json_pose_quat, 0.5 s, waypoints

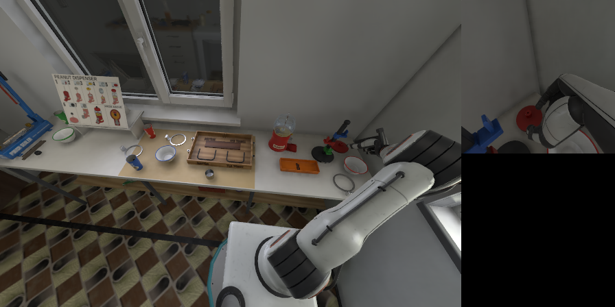R 693 -491 915, 56 35 -75, 53 -85 0, 26, tips 21 33 176, 22 99 178, 9 62 105, -14 57 94, -31 55 85. Base. Camera 16 162 1589, 61 7 -79, 11 -99 0
{"arm": {"position": [0.693, -0.491, 0.915], "rotation": [0.095, -0.899, -0.258, -0.342], "gripper": 0.026, "thumb": [0.021, 0.033, 0.176], "index": [0.022, 0.099, 0.178], "middle": [0.009, 0.062, 0.105], "ring": [-0.014, 0.057, 0.094], "little": [-0.031, 0.055, 0.085]}, "base": [0.000, 0.000, 0.000]}

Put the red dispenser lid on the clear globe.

{"arm": {"position": [0.776, -0.506, 0.827], "rotation": [0.104, -0.892, -0.280, -0.340], "thumb": [0.022, 0.034, 0.176], "little": [-0.030, 0.055, 0.085]}}
